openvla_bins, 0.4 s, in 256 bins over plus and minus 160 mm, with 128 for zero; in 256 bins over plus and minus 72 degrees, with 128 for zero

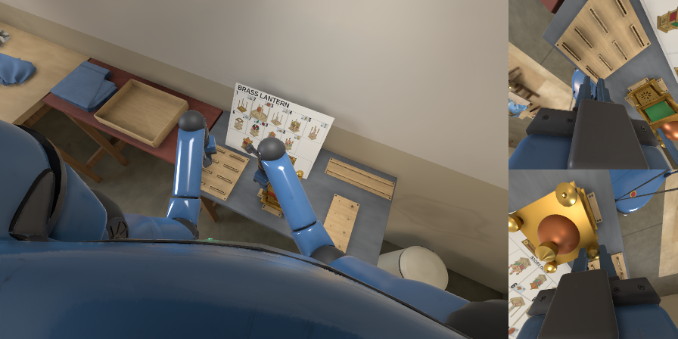R 44 49 822, -1 45 89, -60 72 -36, 24. L -179 -35 867, 0 44 90, 98 -16 8, 13. Base. Camera 948, 0 -45 -89

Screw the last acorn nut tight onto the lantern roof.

128 128 128 128 112 94 106 128 128 128 128 128 128 36 128 128 128
